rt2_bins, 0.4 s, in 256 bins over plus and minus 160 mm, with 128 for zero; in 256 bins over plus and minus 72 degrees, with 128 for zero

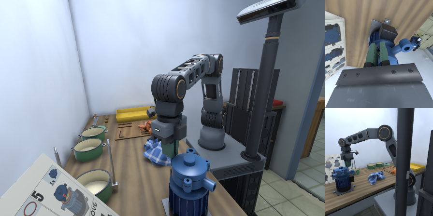R 407 317 193, -1 0 -100, -84 -54 1, 9. Base. Camera 510 679 445, -21 -93 -30, -97 23 -2

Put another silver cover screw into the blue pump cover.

0 129 127 129 128 128 128 189 128 128 128
